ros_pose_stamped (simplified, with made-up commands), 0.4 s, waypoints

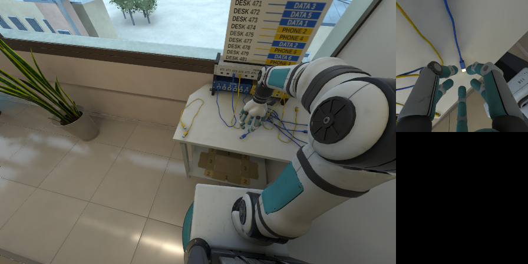R 461 -24 84, -16 4 -99, -88 44 16, 38, tips 0 -27 146, 26 -8 146, 16 21 147, -16 22 147, -26 -8 146. Base. Camera 14 193 616, 58 5 -81, 9 -100 0
pose: {position: {x: 0.4611, y: -0.0235, z: 0.0841}, orientation: {x: 0.524, y: -0.848, z: -0.060, w: 0.056}}
gripper: {position: 0.0375}
thumb: {thumb_x: 0.0000, thumb_y: -0.0269, thumb_z: 0.1465}
index: {index_x: 0.0260, index_y: -0.0081, index_z: 0.1464}
middle: {middle_x: 0.0159, middle_y: 0.0215, middle_z: 0.1466}
ring: {ring_x: -0.0155, ring_y: 0.0218, ring_z: 0.1465}
little: {little_x: -0.0258, little_y: -0.0083, little_z: 0.1464}
base: {forward: 0.0000, left: 0.0000, turn_left: 0.000}

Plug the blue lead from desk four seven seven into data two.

pose: {position: {x: 0.4544, y: -0.0303, z: 0.0702}, orientation: {x: 0.567, y: -0.813, z: -0.113, w: 0.069}}
gripper: {position: 0.0373}
thumb: {thumb_x: 0.0000, thumb_y: -0.0274, thumb_z: 0.1464}
index: {index_x: 0.0261, index_y: -0.0080, index_z: 0.1464}
middle: {middle_x: 0.0160, middle_y: 0.0215, middle_z: 0.1465}
ring: {ring_x: -0.0155, ring_y: 0.0217, ring_z: 0.1465}
little: {little_x: -0.0259, little_y: -0.0084, little_z: 0.1464}
